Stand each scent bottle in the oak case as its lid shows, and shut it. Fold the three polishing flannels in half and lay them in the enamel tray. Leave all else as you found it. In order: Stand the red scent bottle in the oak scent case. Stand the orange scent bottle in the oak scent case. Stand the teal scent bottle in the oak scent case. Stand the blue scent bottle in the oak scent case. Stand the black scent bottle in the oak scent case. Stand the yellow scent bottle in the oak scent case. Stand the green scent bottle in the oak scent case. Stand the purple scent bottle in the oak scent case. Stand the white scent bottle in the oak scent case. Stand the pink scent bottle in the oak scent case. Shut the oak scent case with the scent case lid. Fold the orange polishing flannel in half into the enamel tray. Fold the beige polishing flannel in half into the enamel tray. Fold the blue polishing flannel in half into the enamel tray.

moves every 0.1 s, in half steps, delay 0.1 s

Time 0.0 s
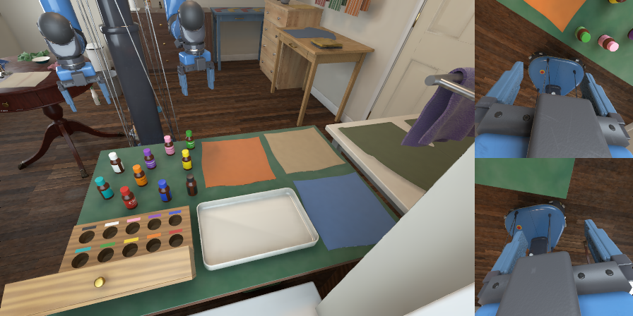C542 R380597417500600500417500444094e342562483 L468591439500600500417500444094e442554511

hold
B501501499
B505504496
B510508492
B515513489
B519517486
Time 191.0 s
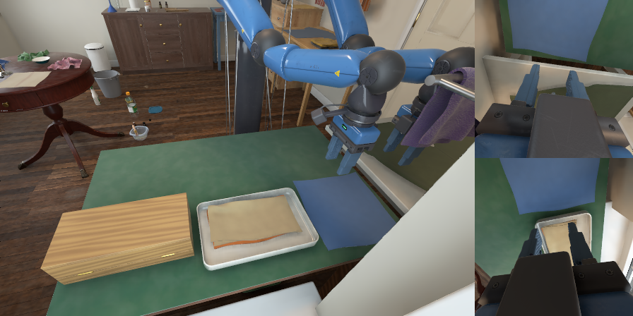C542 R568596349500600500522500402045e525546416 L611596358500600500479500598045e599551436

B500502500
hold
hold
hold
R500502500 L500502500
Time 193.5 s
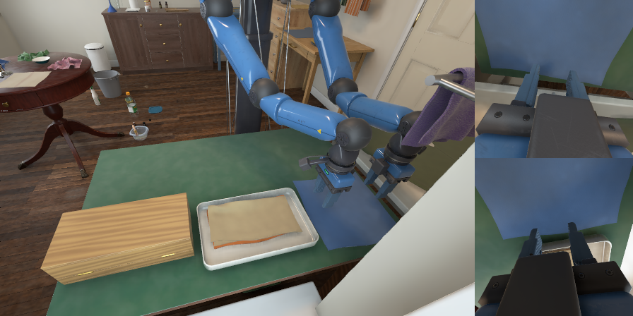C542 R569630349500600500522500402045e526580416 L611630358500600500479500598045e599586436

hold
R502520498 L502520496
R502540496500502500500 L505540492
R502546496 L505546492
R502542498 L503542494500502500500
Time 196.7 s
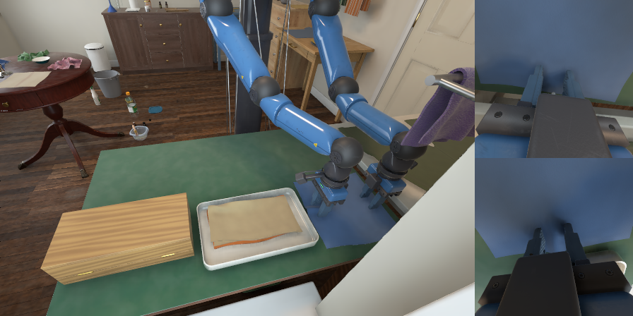C542 R569643348500600500520500402034e526579415 L612643356500600500480500598035e600585435

L500508500
R500506500500500500494 L500508502500500500494
hold
R500506500500500500494 L500508502502500500494
hold
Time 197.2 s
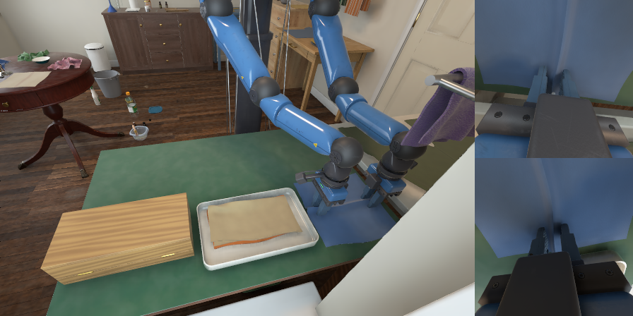C542 R569643348500600500520500402024e526579415 L612643356500600499480501598024e600585435

R500506498500500500495 L500506500500500502494
hold
R500504498500500500494 L500508500502500500495
hold
R498506500500500500497 L500508500500500500497
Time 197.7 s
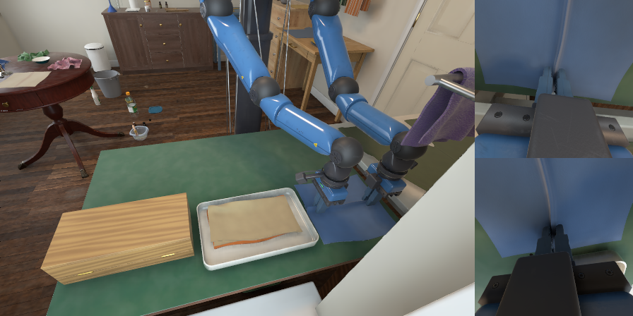C542 R569643348500600500520500402008e526579415 L612643356500600500480500598009e600585435

hold
R500506500500500500505 L500510502500500500504
hold
R500508500502500500495 L500508502502500500495
hold
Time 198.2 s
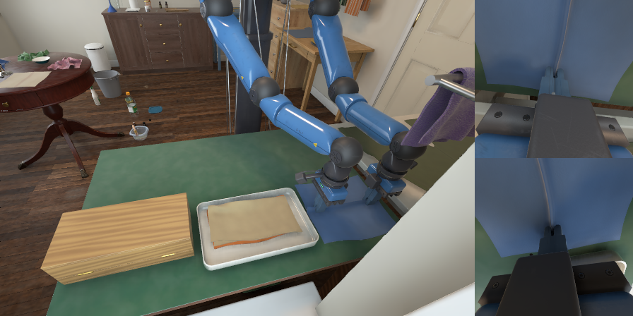C542 R569643348500600499520499402003e526580415 L612643356500600499480501598005e600585435

hold
L500510500
hold
hold
R500510500 L500508502
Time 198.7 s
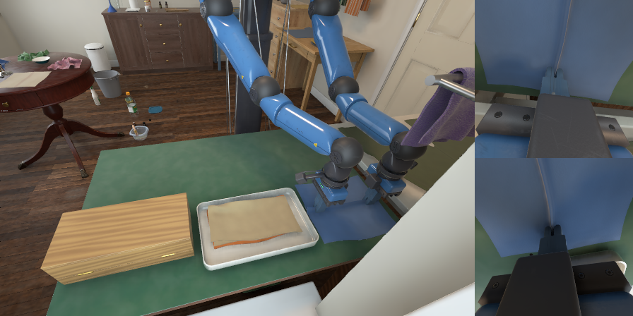C542 R569643348500600500520500402002e526579415 L612643356500600500480500598002e600585435

hold
hold
R498508500
L500510500
hold
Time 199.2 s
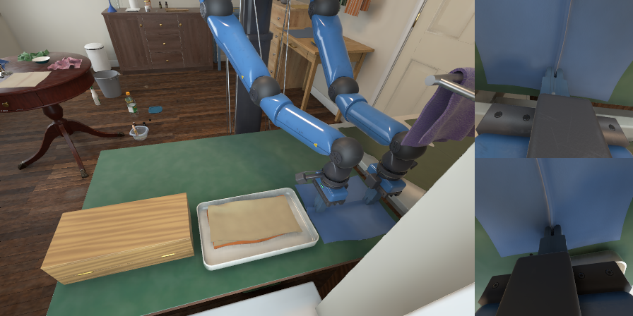C542 R569643348500600500520500402002e526579415 L612643356500600500480500598002e600585435

hold
R500504500498500500500 L500504502500500502500
R500498500 L500498502498502502500
R498488500494500499500 L500490502494502499500
R498478502490500499500 L500478502492500499500
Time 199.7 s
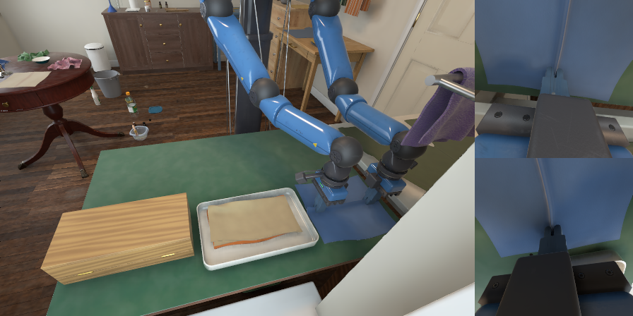C542 R569643348500600499520499402002e526581416 L612643356499600499481501598002e600586436

R498466504488500499500 L498464504490498497500
R498456504486500497500 L499456506486498497500
R498448504482500496500 L499448506482500496500
R498442504480498496500 L498442504480500496500
R498438504480498496500 L498440504478498496500
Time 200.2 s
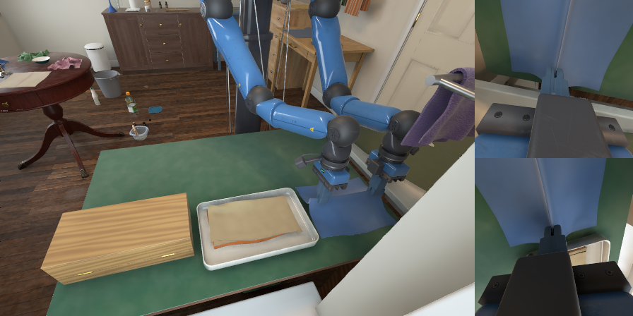C542 R569631349503599484520484403002e524590422 L612631357502599485481515597002e599594442

R498438504478500496500 L497438506478498496500
R498438504478500496500 L497438506478500496500
R498438504478500496500 L497438506480500494500
R496438502478500496500 L496438504480498494500
R492440499478498496500 L492440499478498496500
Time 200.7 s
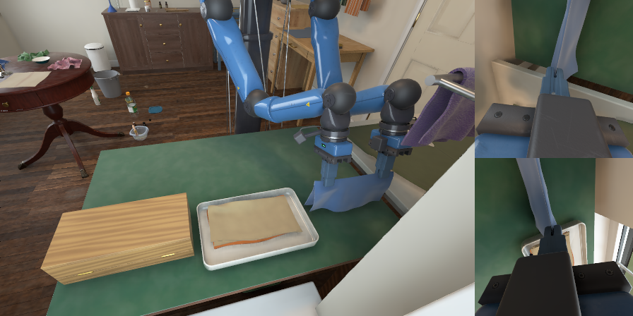C542 R568614350508593465519464409002e522596428 L611614359507594465481535592002e597599447

R482444494480498496500 L482444494478500496500
R469450489480500496500 L471450491480500496500
R457462482484500497500 L457462484484498497500
R448478477490500499500 L448476477490498497500
R444490473 L444490473
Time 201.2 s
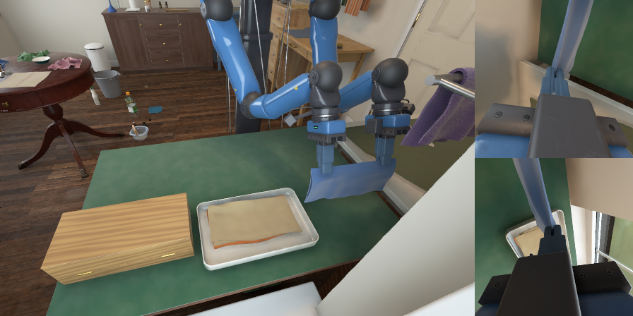C542 R561601347511586449518448416002e519599429 L603601356510586450481551584002e593601448

R444498471498498500500 L444498473498500500500
R444500471 L444500473
R444502473 L444502475
R442502473 L442500475
R442502473 L442502475500498500500
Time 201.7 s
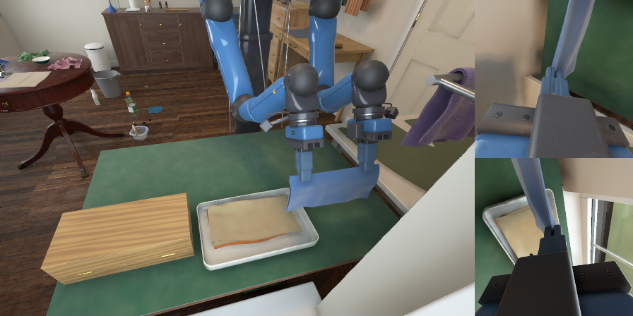C542 R545601339512585448519447417002e512600426 L588601349511585449481552583002e586597444

R444502473 L444502473
R444500473500498500500 L444502475
R444500473 L444500475
R444500473 L444500475
R442502473 L444500473498498500500
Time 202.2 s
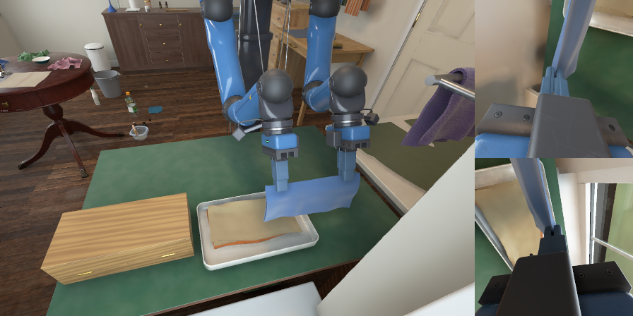C542 R529601331512585449520447417002e504600422 L572601341511585449480552583002e577591440

R442502473 L442502475
R442502471 L442500475
R444500471498498502500 L444500475
R444500473 L444500475
R446500475 L446500475500498500500
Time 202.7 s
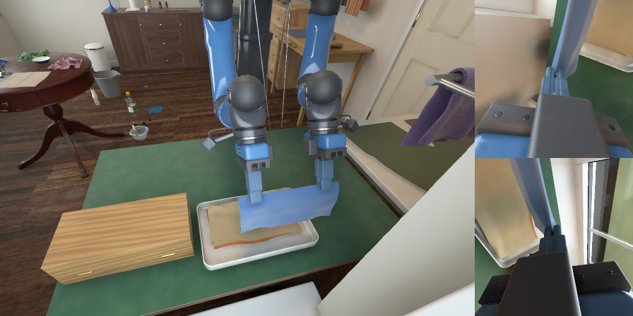C542 R514602323512585448521447418002e496598418 L556602334512585449480553583002e569583435

R450500477500500500500 L450500477
R458502480 L459500482
R469500485 L469500487
R477498488 L477500488
R483498492 L483500492
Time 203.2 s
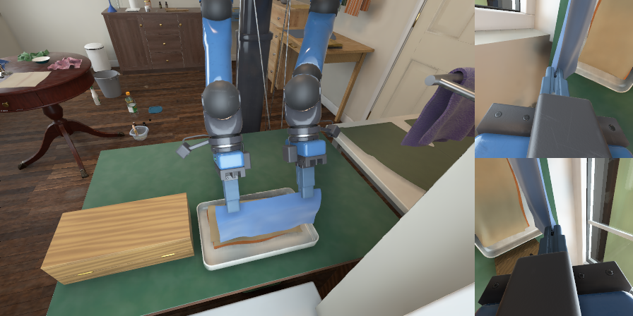C542 R502602317513585449521447418002e490595415 L545602328513585449479552583002e562573432

R488500495 L488498495
hold
R498498500500498500500
hold
hold
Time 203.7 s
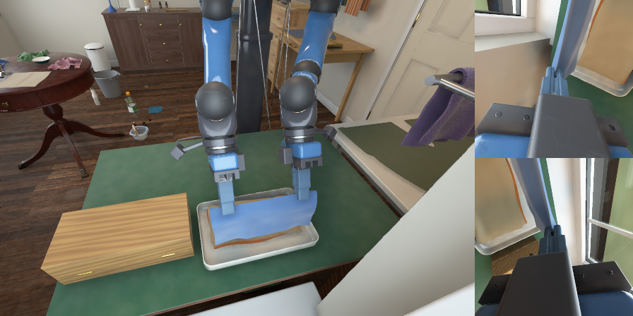C542 R500602316513585449522447418002e488595414 L542602327512585449479552583002e561570431

hold
R500500500
hold
hold
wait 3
R500502500 L500500500498498500500
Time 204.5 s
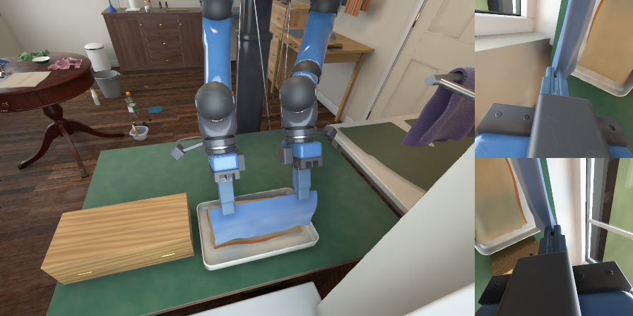C542 R500602316513585449522447418002e488595414 L543602327512585449479552583002e561570431

R500504498500500498500 L500504498
R501508494 L501510494
R503512492 L503512492500500498500
R503520490 L503516490
R503524488 L503522488
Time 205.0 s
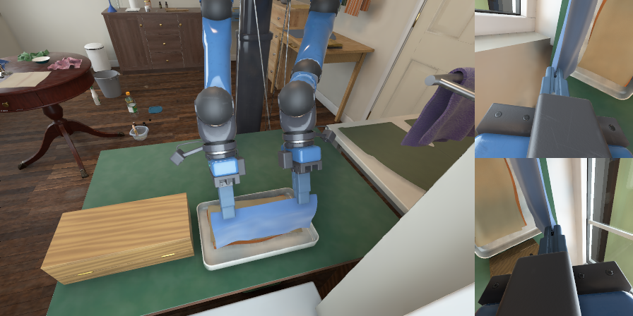C542 R501605315514585449521447418002e488594414 L543605326513585449479553582002e561569430

R503524488 L503526488
R501524492 L501526492
R498524502 L498522502
R497522514 L497520512
R494516522 L496518522
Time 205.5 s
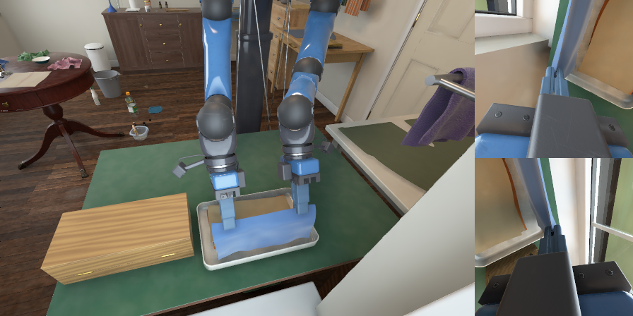C542 R501612313514585449521447418002e488595415 L543612324513585449479553582002e561568429

R494512526 L494514526
R493510528 L493510528
R494510526502502500500 L493508528502500500500
R494510526 L494510526
R494510526502500502500 L494512526502500500500
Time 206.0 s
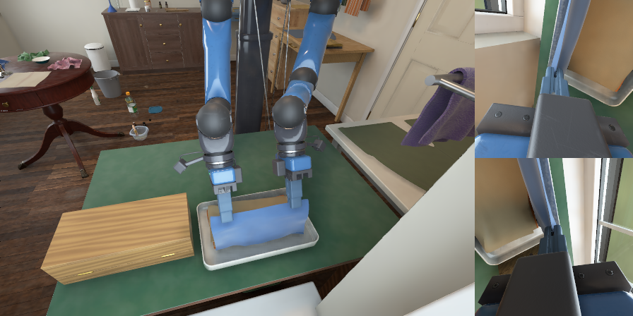C542 R499615320513585449521448417002e487601421 L541615331513585449479552582002e561578434

R494512526 L494514526
R494514526502500500500 L494514524502500500500
R494516524502500500500 L494516524
R494518522502500500500 L494516522502500502500
R494520522504500500500 L496520522504500502500
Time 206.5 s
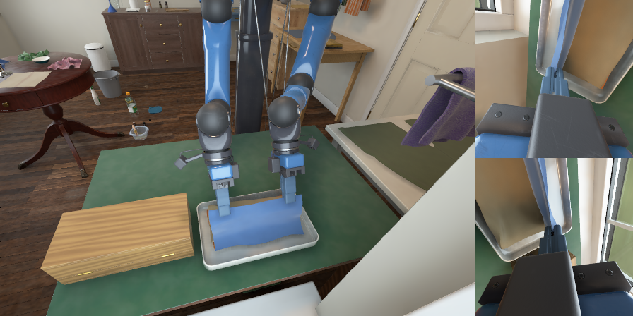C542 R498619326513586451521449417002e487606426 L540619337513586450479551583002e561584439

R494518522 L496520520
R496520520502500500500 L496520520
R496520518502500500500 L496520520502500500500
R494522518 L496522520
R494522518502500502500 L494522518502500500500
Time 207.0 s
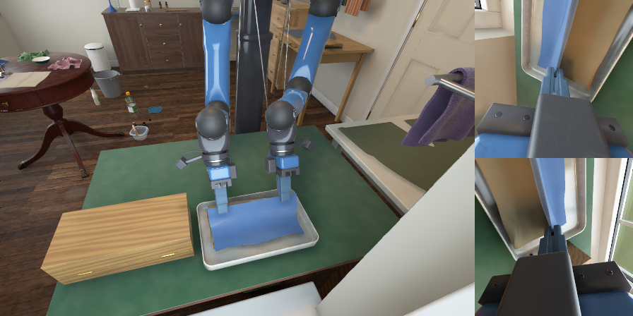C542 R496625332512587453521451415002e486609431 L538625343512587452478549584002e561590443

R496524518 L495524516
R497522516502500500500 L497522514502500500500
R497522516502500500500 L497522516
R497522516502500500500 L496522518502500500500
R497520516502500500500 L497520516
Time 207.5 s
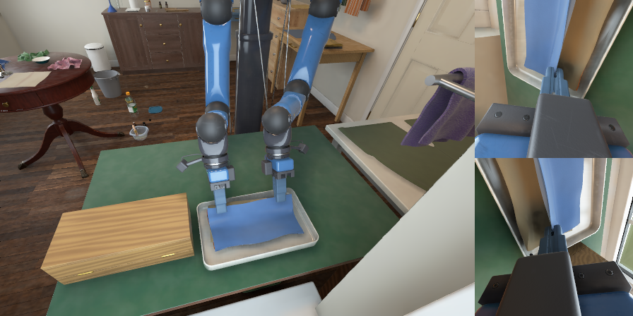C542 R495632337512588455522453414002e486612436 L537632347511588454478547585002e561593446

R497516516 L497516514502500500500
R497512514 L497514514
R497510512502500500500 L497510512502500500500
R497508510 L499506510
R497506508 L499504508
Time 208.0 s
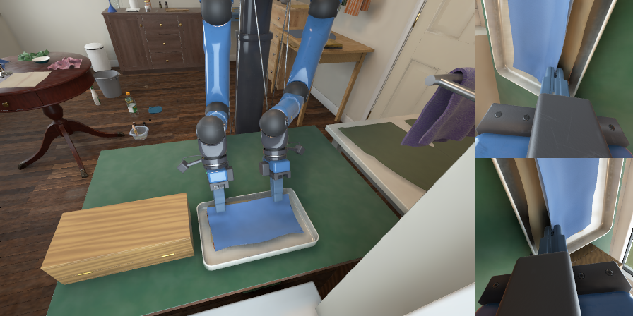C542 R494636340512589456522454414002e485614440 L536636351511589456478546586002e562596449

R497504506 L497504506
hold
L500500502
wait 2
R500498498500500502512 L502500498502500500512
R502496496 L502498496
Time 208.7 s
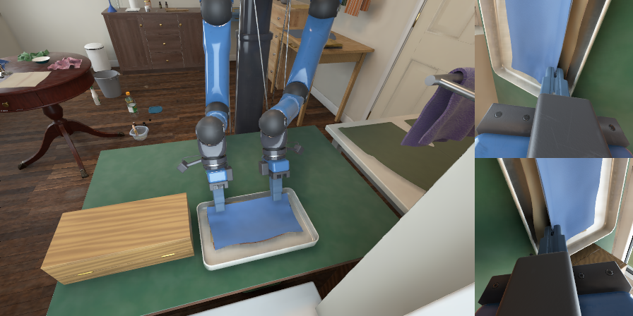C542 R494637341512589456522455414002e485615441 L536636352511589456478546586002e562597450

L500498496
hold
L500498500
hold
L500498500500500502500
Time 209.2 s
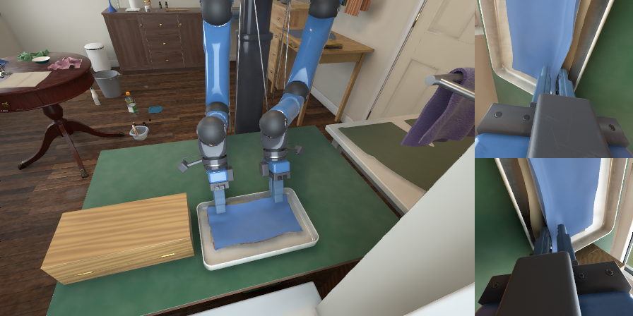C542 R494636341511589456522455414014e485615440 L536636351511589456478545587014e562596449

R500500500
hold
hold
R500496502 L500496502
R500492502 L500492502
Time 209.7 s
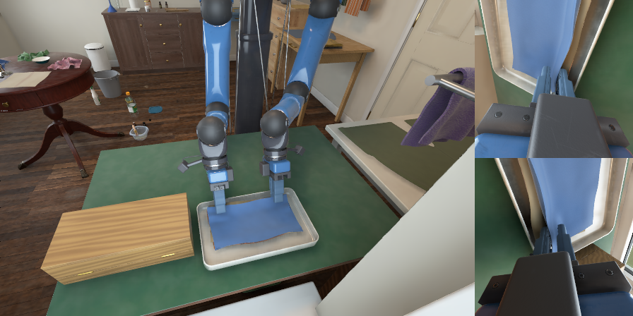C542 R494636341511589456522455414014e485615440 L536636351511589456478545587014e562596449

R500488502 L500488502
R500484502 L500482504
R500480504 L499476506
R497474506 L497470506
R497468506 L499462508
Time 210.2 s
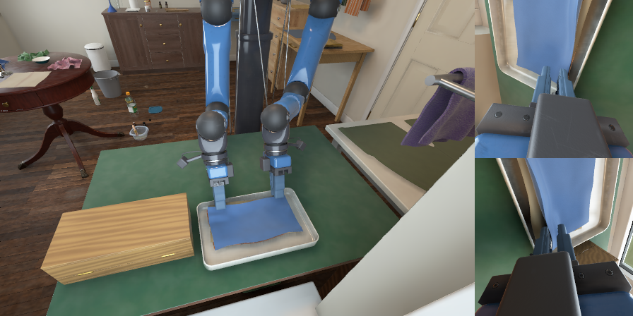C542 R494632342511589456522455414014e485614440 L536631352510589456478545587014e562596449

R497462506 L501456510500498500500
R495462510503510494500 L505456514500490504500
R491462511505520490500 L508458519499482510500
R487464513507528489500 L514466523501476514500
R485468515507532487508 L520470528501472516508
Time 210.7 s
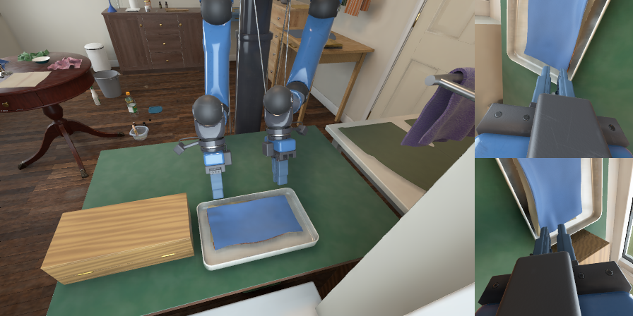C542 R492622344511590457511456411014e485613437 L537620356510590457467544584014e561596449

R480472516507532485500 L523476530501472516500
R476474520507532485518 L525480532503472514518
R474478522507532485500 L527484533503470516500
R472480520507532485513 L527486535501472516510
R472482520507532485500 L527486535501472516500
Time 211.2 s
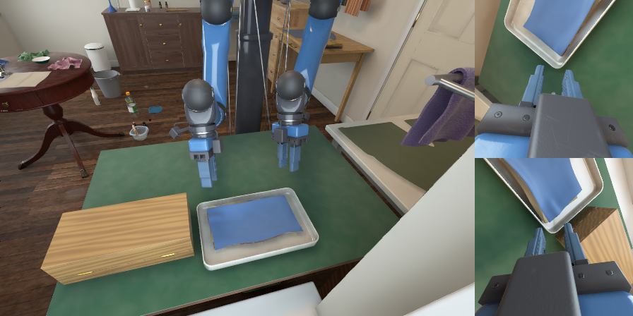C542 R486615349511591460477463410039e482612435 L544614365507591460439536571039e565600452

R472486520507532485509 L529486535501472516510
R481492512503522490500 L529484533501472514500
L525486530503474514500
L514492519501484510500
L505498507
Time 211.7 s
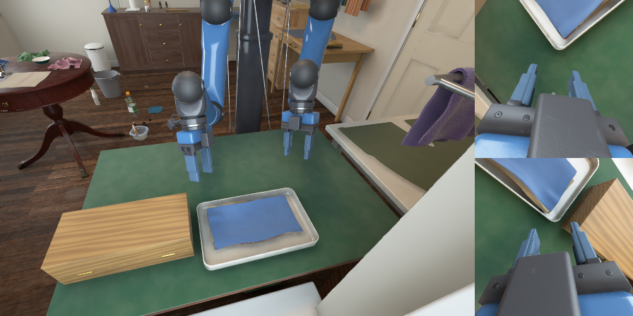C542 R481612352511591461457469415052e480612435 L551610374503592462419525553053e569604456

R500500500
hold
hold
hold
R500496502 L500496500
R500488500e500488498 L500488500e498488498
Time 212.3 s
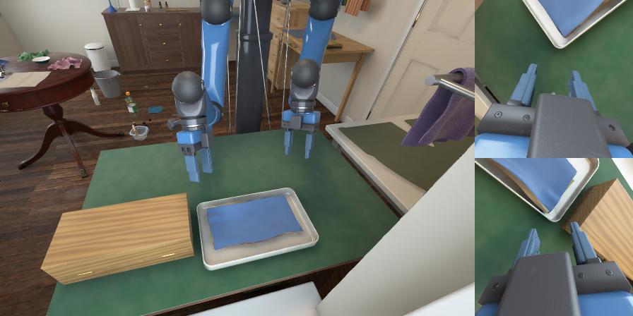C542 R481613352511591461457469415052e480611435 L551610374503592462419525553053e570605456

R500474500e500474498 L500474500e498474500
R500462500e500462498 L500462502e498462500
R500452502e500456496 L500452502e498456498
R500446502e499454494 L500448502e497454494
R500452500e500456496 L500454500e498456496
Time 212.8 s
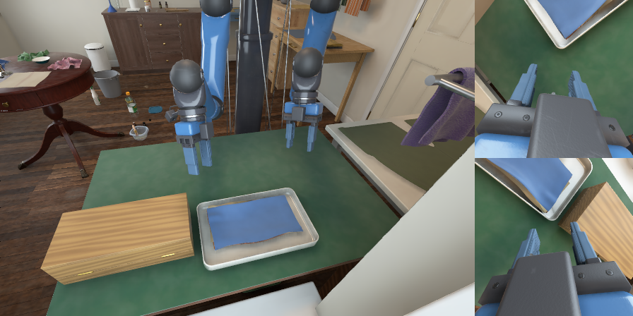C542 R481604352511591461457469415052e480604434 L551602374503592462419525553053e570597455

R500460500e500458498 L500460500e500458500
R500462500e500460500 L500460500e500458500
R500460500e500460500 L500458500e500458500
R500458502e500458500 L500458500e500458500
R500456502e500458498 L500458502e500458500
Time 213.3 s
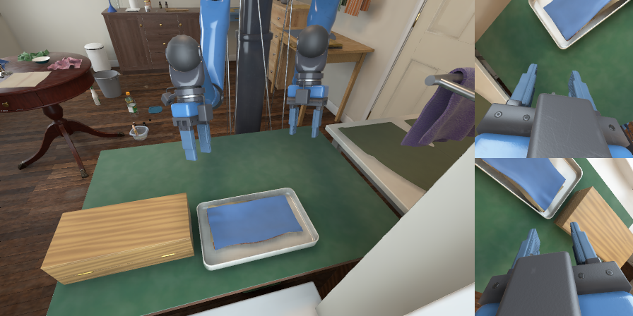C542 R481592352511591461457469415052e480592434 L551590374503592462419525553053e569586455

R500460500e500458498 L500460502e500460500
R500460500e500460498 L500460500e500460500
R502462500e500460500 L500462500e500460500
R502460500e500460500 L502460500e500460500
R500462500e500460500 L502462500e500460500
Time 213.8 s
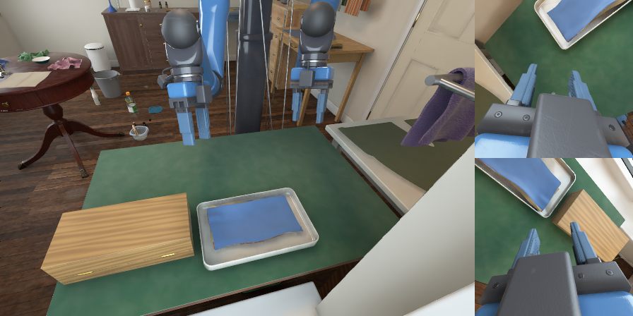C542 R481582352511591461457469415052e480581434 L551580374503592462419525553053e569574455

R500472502e499464506 L500472500e502464504
R500486502e499478506 L500486502e501478506
hold
L500500500
hold
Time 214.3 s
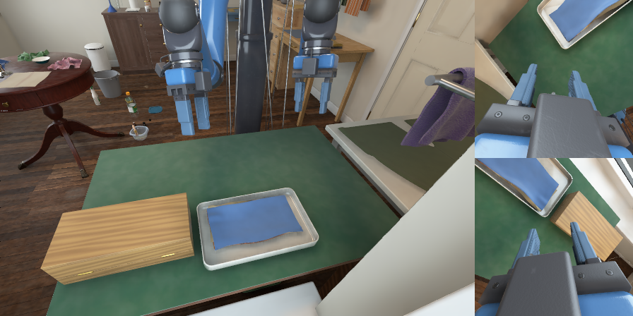C542 R481575352511591461457469415052e480574435 L551573374503592462419525553053e570567456

hold
R500498500500500500540 L500498502500498500540
R499500506502502498540 L503500506500496500540
R499504512502506496540 L509506511500494502540
R496510518501510492540 L518512520497488506540
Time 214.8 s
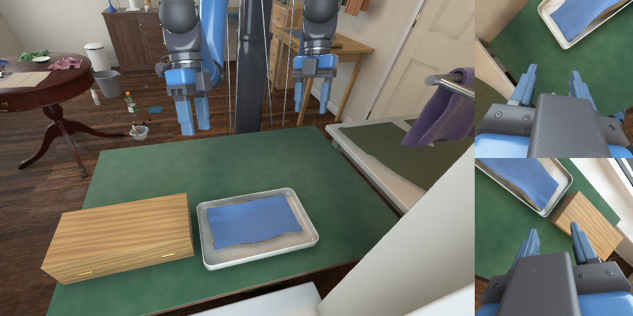C542 R481575352512591461456470415052e480574435 L551573374504592462418525552053e570568456

R496514524501512488536 L526514528495482510540
R495520534503518486500 L535522539495476512531
R494522544505522484500 L542528548495470514500
R494524548506522480500 L546530550495468516500
R494526546506524480500 L546530550495468516500
